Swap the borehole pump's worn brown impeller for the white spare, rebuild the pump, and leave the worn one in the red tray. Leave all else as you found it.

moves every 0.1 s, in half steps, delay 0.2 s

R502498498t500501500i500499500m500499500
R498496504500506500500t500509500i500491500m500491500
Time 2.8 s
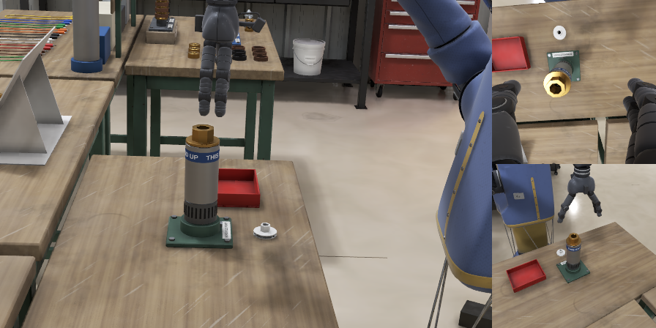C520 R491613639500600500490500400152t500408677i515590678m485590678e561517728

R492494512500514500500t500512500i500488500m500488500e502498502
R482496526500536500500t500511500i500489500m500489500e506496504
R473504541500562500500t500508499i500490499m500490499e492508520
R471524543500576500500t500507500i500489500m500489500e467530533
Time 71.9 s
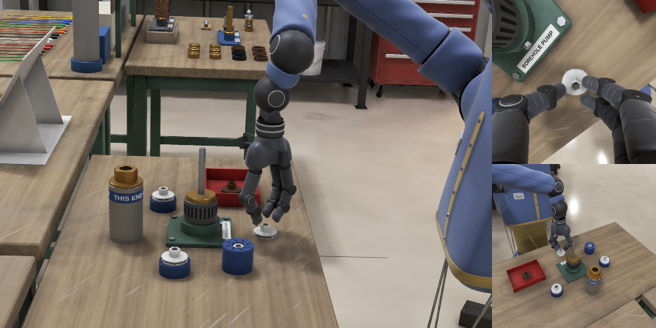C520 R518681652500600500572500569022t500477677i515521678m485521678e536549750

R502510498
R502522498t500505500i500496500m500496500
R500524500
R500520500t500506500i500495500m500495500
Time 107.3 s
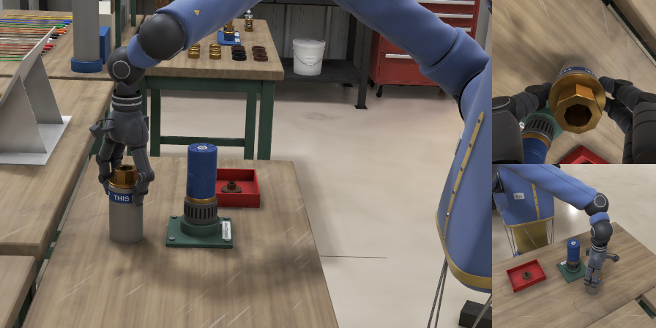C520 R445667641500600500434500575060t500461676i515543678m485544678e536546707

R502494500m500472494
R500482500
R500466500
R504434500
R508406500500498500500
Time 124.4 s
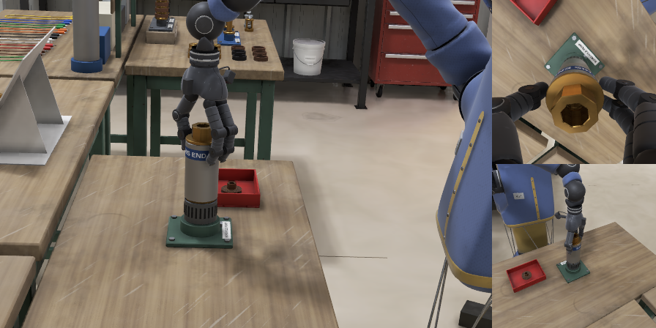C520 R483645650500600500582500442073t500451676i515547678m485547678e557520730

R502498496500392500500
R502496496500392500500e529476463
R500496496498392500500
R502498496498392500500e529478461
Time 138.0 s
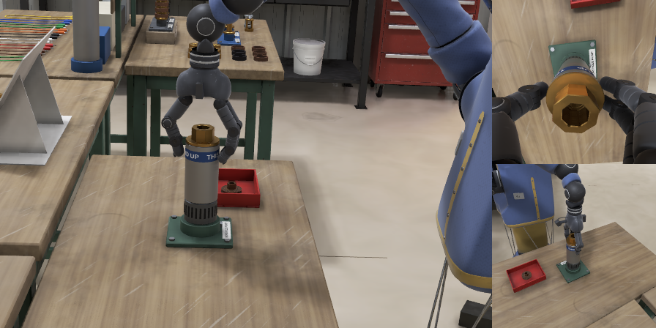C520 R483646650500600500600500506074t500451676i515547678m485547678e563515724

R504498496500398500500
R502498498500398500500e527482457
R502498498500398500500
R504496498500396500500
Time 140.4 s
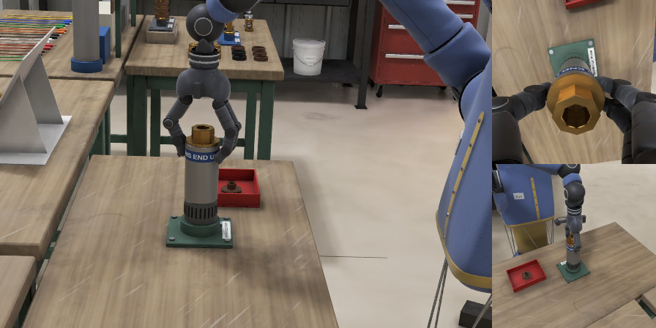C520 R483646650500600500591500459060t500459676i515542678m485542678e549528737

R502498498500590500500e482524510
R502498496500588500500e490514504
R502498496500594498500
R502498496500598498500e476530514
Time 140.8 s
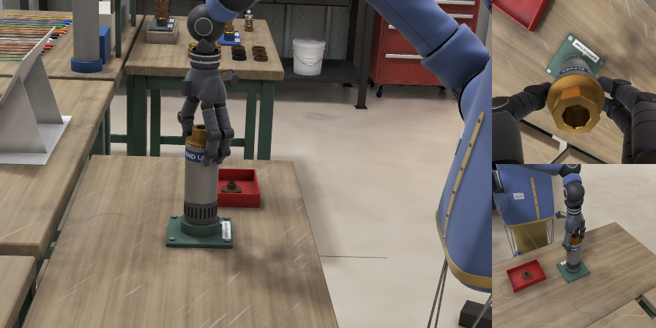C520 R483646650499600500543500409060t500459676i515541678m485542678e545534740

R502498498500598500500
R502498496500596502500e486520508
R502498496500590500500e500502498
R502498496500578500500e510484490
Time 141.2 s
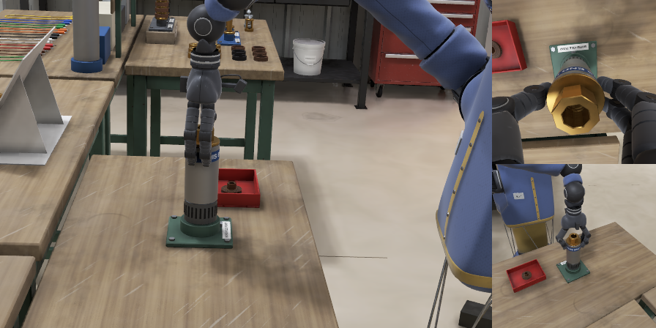C520 R483646650500600500471500404060t500459676i515541678m485542678e541539743

R502498496500560500500e510484492
R502498496500544500500
R502496496500540500500
R502496496500540500500
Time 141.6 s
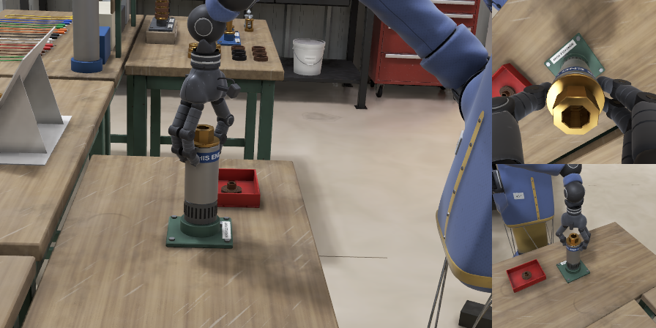C520 R484646650500600500431501428060t500459676i515541678m485542678e543536741

R500498498500538502500e492512504
R500498500500536502500
R500498498500524500500
hold
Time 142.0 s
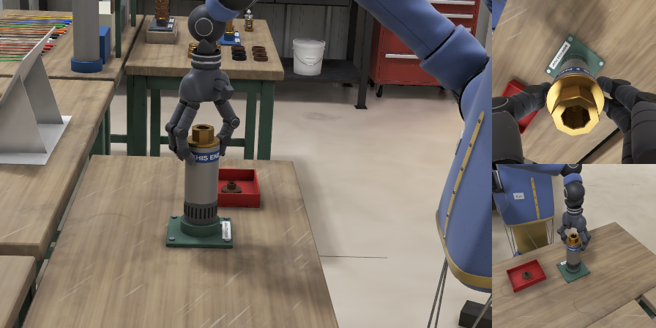C520 R484646649500600500416500446061t500458676i515541678m485542678e542538742

hold
R498496502t500532490i500477494m500474494
Rt500515497i500489498m500488498
Rt500499500i500501500m500500501
Rt500498500i500502500m500502500
Rt500498500i500503500m500503500
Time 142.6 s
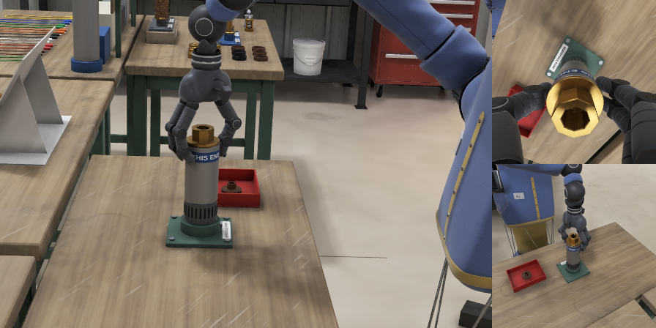C520 R484646649500600500414500449062t500457676i515540678m485543678e541539743

R502496502500502500500t500498500i500502500m500503500
R502492498500490500500m500502500
R502486498500474500500m500501500
R502478498502450500500m500499500e518476486
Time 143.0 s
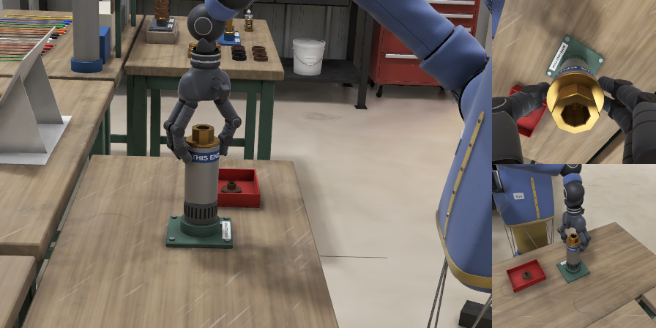C520 R483645650500600500415500448069t500454676i515544678m485546678e542538743

R502474498500428500500m500499500e524466480
R502472496500414500500e528462481
R500472498500412502500i500501500e528464481
R500472500500412502500t500499500e530466481
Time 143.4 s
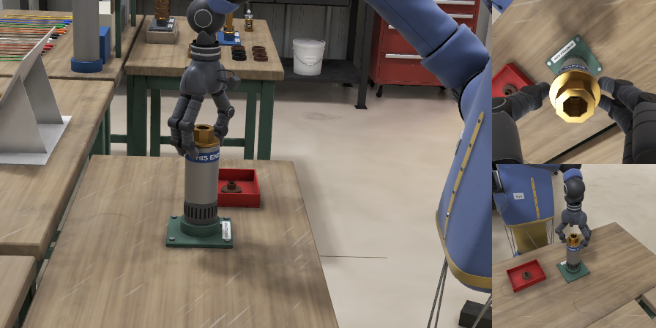C520 R483641650500600500449500414069t500454676i515544678m485546678e547531740

R500474500500420500500t500504500i500496500m500496500e528470481
R500478498500440500500t500505500i500495500m500495500
R500482496500462500500m500495500
R502490498500482500500t500505500i500495500m500495500
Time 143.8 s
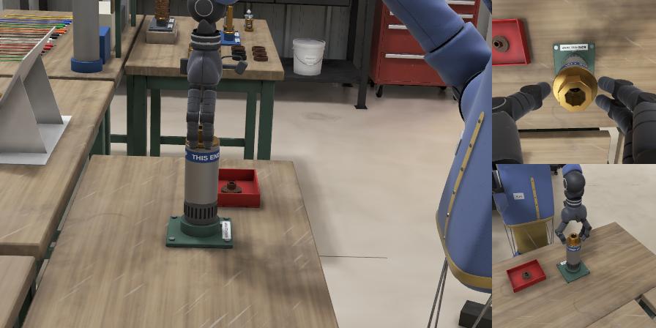C520 R483635650500600500505500400064t500456676i515542678m485543678e554524736

Rt500504500i500495500m500495500
Rt500504500i500495500m500495500
Rt500504500i500495500m500495500
Rt500504500i500495500m500495500
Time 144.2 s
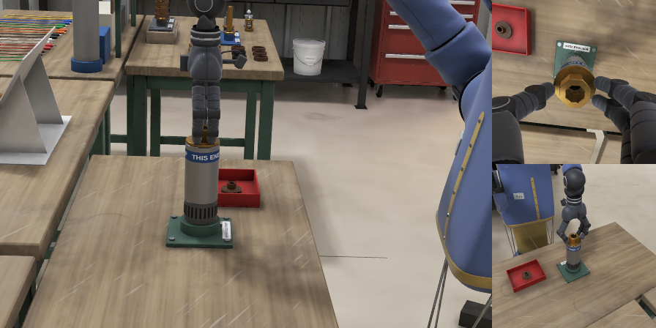C520 R483634650500600500513500401054t500461676i515537678m485537678e555523736

Rt500504500i500495500m500494500
Rt500504500i500495500m500494500
R502498498500504500500t500504500i500495500m500494500
R502498498500528500500t500504500i500499500m500499500
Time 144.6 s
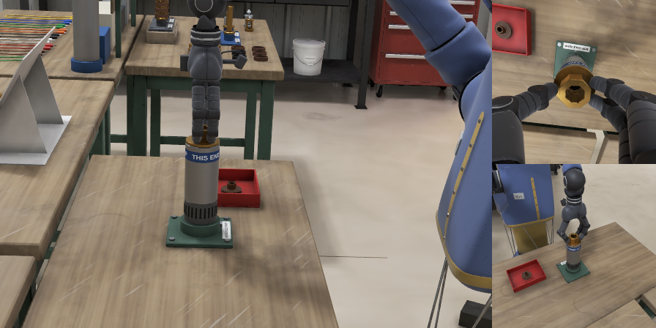C520 R483634650500600500512500401043t500466676i515532678m485531678e555523736

R502498498502556500500t500504501i500501500
R502498498502578500500t500505499i500495499m500494499e476524510
R504500496500588500500t500517494i500484495m500484495
R504498496500572500500t500529488i500475492m500476492e480522512
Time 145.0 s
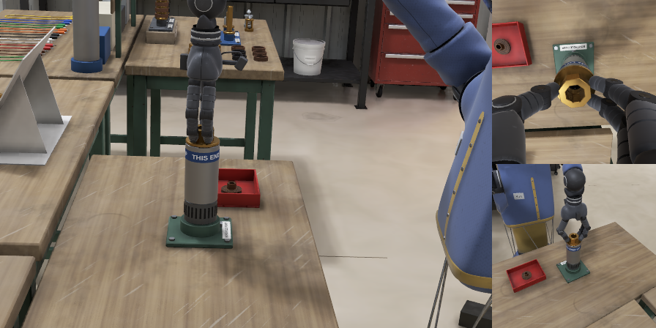C520 R483634650500600500475500403040t500468677i515531678m485530678e552527738

R504498496500552500500t500533485i500475491m500474490
R504496496500540500500t500533486i500475492m500474491
R502496496500532500500
R502496496500520500500i500475491
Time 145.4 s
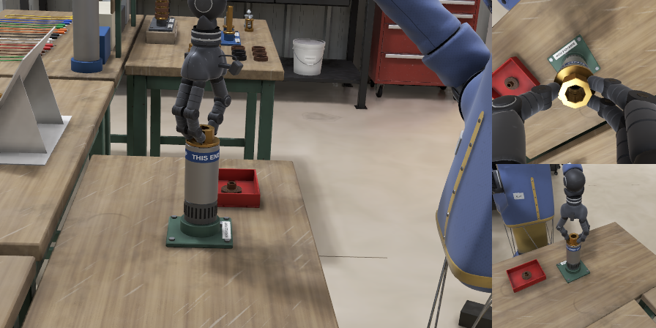C520 R483635650500600500436500423036t500470676i515528677m485528678e548530740

hold
hold
Rt500525491i500481494m500480494
R502494496t500509497i500493498m500493498
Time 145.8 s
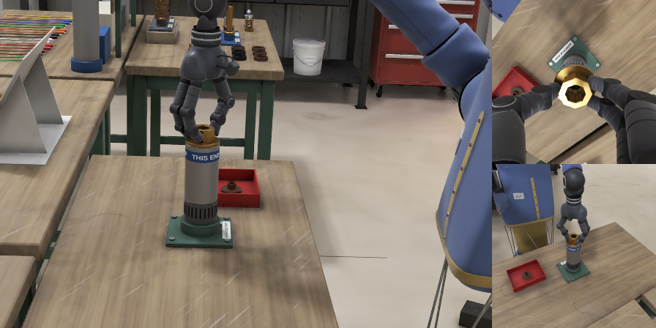C520 R483635650500600500430500429037t500469676i515528678m485528678e547531741

Rt500499500i500501500m500501500
Rt500498500i500502500m500502500
Rt500498500i500503500m500503500
R502494498t500497500i500504500m500504500
R502486498t500488500i500512500m500514500e510488488
R502476498i500512500m500512500e522474482
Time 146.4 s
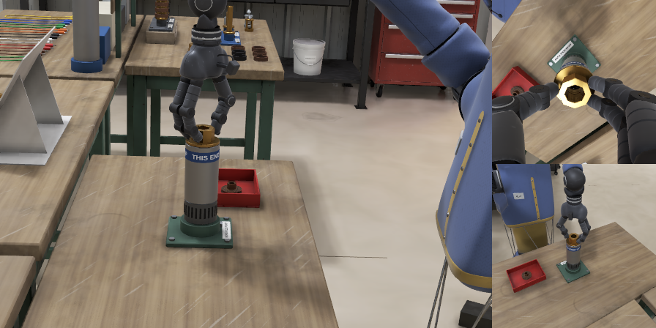C520 R483634650500600500430500429043t500465676i515531678m485531678e548531741

R502454498t500492500e534462479
R500436504t500498500e534462481
R494426518e532466491
R487428532e530472497
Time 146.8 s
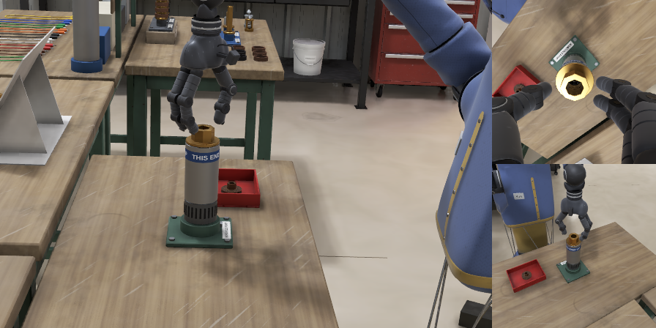C520 R483625650500600500430500429065t500455676i515542678m485542678e555523737

R479434548
R477444556
R475454560
R477462556
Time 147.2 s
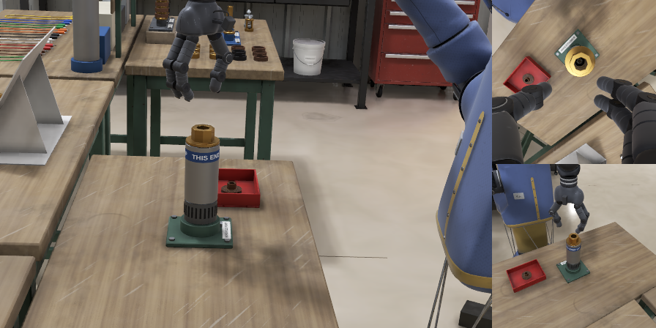C520 R479611660500600499430500429065t500455676i515543678m485543678e561518739

R483474542
R490484526
Re504494490
R502496500
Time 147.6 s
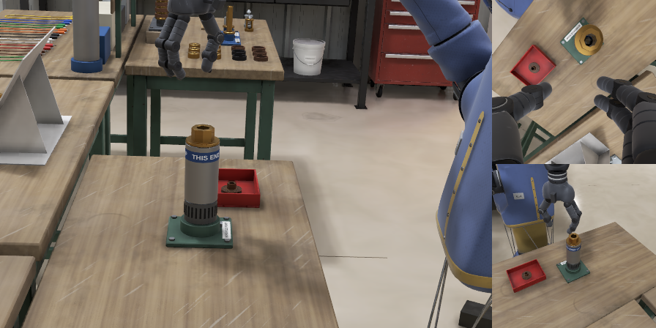C520 R475606670500600499430500429065t500455676i515543678m485543678e564516741

hold
R502498498
hold
hold
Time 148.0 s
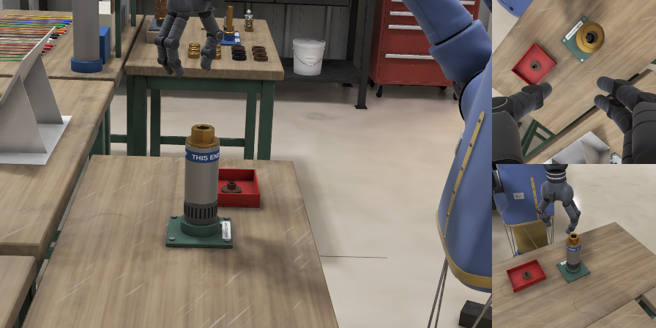C520 R474605671500600500430500429065t500455676i515543678m485543678e565515740

hold
R502500496
hold
hold
hold
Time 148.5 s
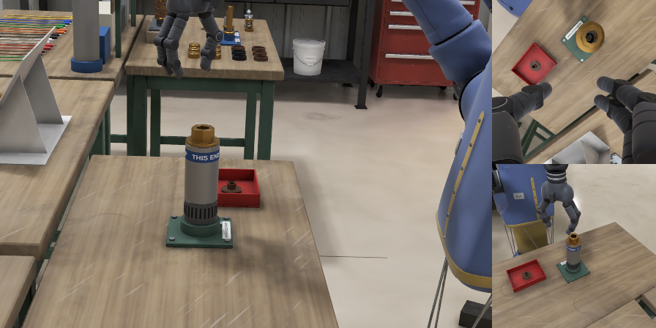C520 R474606671500600500430500429065t500455676i515543678m485543678e565515740

hold
hold
hold
hold
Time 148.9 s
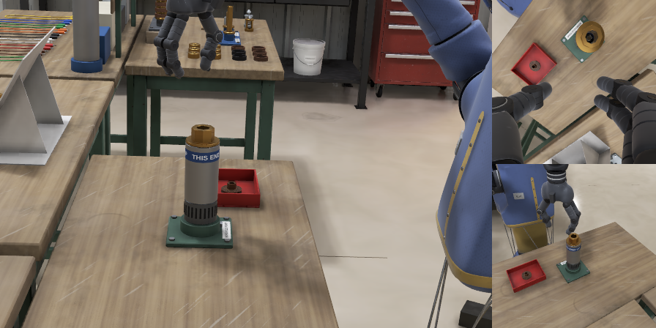C520 R474606671500600500430500429065t500455676i515543678m485543678e565515740

hold
hold
hold
hold
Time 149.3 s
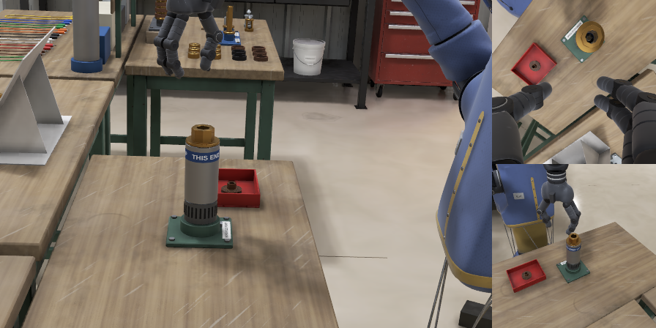C520 R474606671500600500430500429065t500455676i515543678m485543678e565515740

done
